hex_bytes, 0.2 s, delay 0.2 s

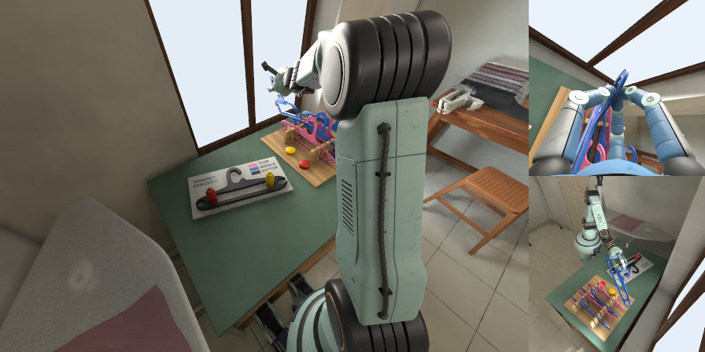R 49 333 777, -25 43 87, 83 -36 43, 1, tips 0 -11 146, 5 5 145, -7 5 145. Base. Camera 668, 0 75 66, 100 0 0

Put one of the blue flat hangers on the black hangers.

86F63B7E46A865F715FFF800800800800800800800800800800800800
